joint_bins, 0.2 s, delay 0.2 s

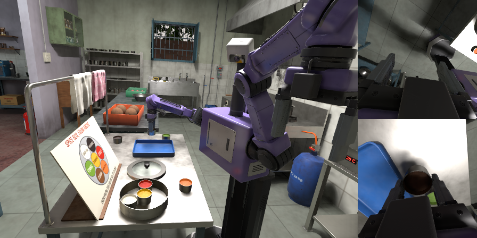R joints 118 124 80 111 -48 -138 70, 252 -608 93, 0 -1 -100, -52 -85 1, 61. L joints 155 -14 -77 76 83 -139 -12, 340 478 453, 0 0 -100, 0 -100 0, 94. Torso joints 637. Base. Camera 684 663 573, -43 -86 -28, -90 44 6

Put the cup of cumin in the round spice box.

123 114 128 142 134 136 154 158 128 127 128 129 128 129 127 255 129 128 128 128
